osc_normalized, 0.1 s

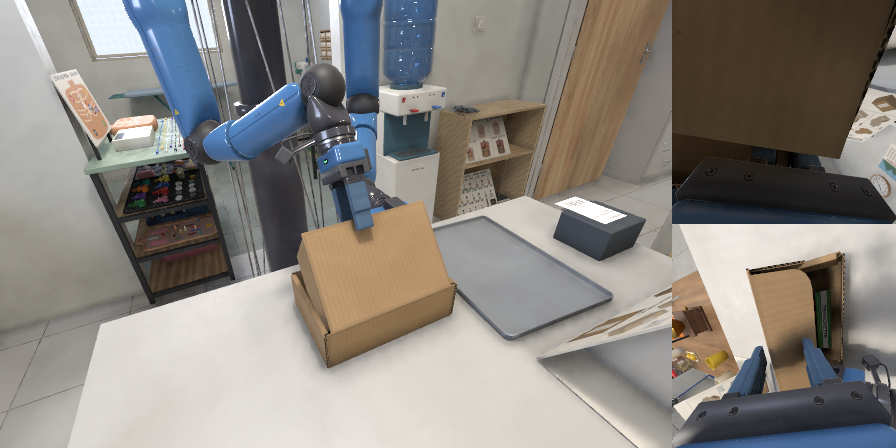R 456 5 965, 47 1 -88, -88 -1 -47, 52. L 481 128 889, 99 5 -11, -6 100 -4, 22. Base. Camera 872 -197 1234, -80 32 -51, 40 91 -5

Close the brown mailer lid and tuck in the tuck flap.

[0.000, 0.000, 0.000, 0.000, 0.000, 0.000, -0.10, -0.118, -0.012, 0.012, 0.020, -0.004, 0.000, 0.54, 0.000, 0.000, 0.000]
